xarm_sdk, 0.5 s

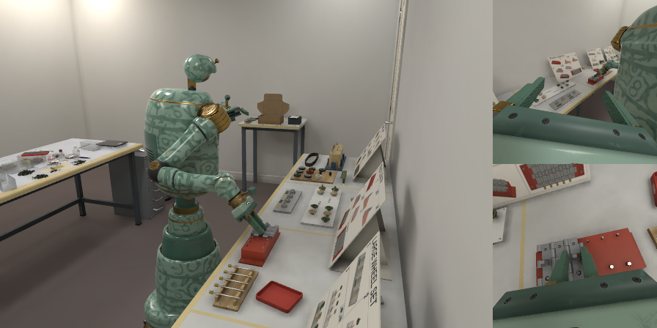R 63 -589 866, 43 -52 -74, -77 -64 0, 23. L 361 107 1157, -10 -99 -7, -96 11 -25, 110. Base. Camera -596 -1588 1469, 49 82 -28, 86 -51 -1
right.set_servo_cartesian([63.4, -588.6, 866.3, 180.0, -42.5, -50.2])
right.set_gripper_position(180)
left.set_servo_cartesian([360.9, 106.7, 1157.1, -105.4, -74.8, -170.6])
left.set_gripper_position(850)
base.move(0.0, 0.0, 0.0)

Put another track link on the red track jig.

right.set_servo_cartesian([66.2, -587.7, 886.5, 180.3, -42.4, -50.4])
right.set_gripper_position(164)
left.set_servo_cartesian([361.0, 106.6, 1157.1, -105.4, -74.8, -170.6])
base.move(0.0, -0.1, 0.0)
